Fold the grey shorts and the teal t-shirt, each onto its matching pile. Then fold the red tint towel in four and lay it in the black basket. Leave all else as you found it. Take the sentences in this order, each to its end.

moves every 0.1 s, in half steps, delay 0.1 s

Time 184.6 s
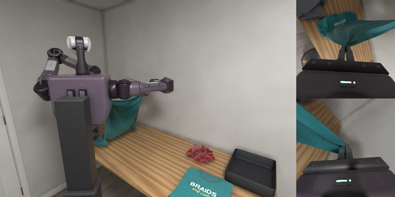C514 R482580634453547575513420558002e532540506 L417580555514585551585464537005e341490522

B467463500
L488502510 B474471500
B482481500
B492492501
hold
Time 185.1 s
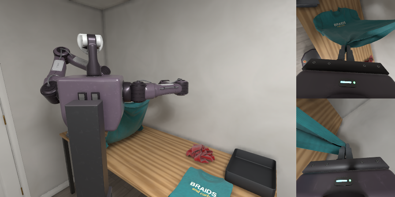C514 R503580618453547575513420558002e550540492 L437580539513585551586464538005e359491506

hold
hold
hold
hold
hold
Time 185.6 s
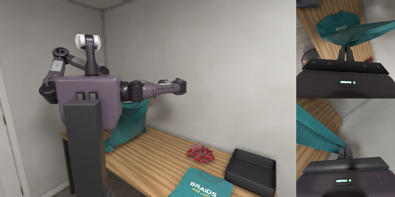C514 R500580619453547574513420559002e550540492 L435581540513585551585464538005e360490506

hold
hold
hold
hold
hold
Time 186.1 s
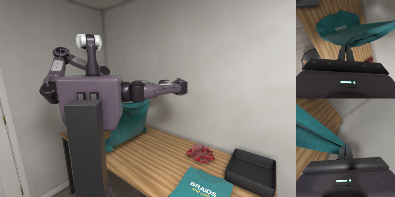C514 R501580618453547574513420559002e551540492 L436581539513585551585464538005e360490506

hold
hold
hold
hold
hold
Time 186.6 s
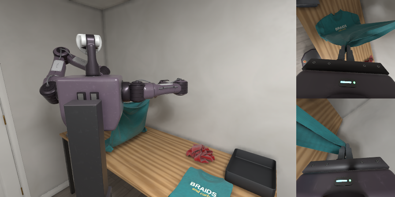C514 R502580618453547575513420558002e551540491 L437580539513585551585464538005e360490506

hold
hold
hold
hold
hold
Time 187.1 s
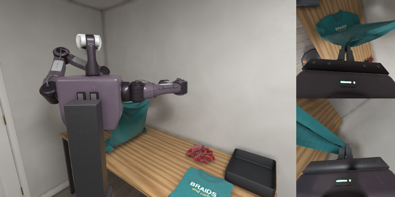C514 R501580618453547575513420559002e551540491 L436581539513585551585464538005e360490506

hold
hold
L497498496
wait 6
R497502496 L497504496
R497516496e497520505 L497516496e501520503
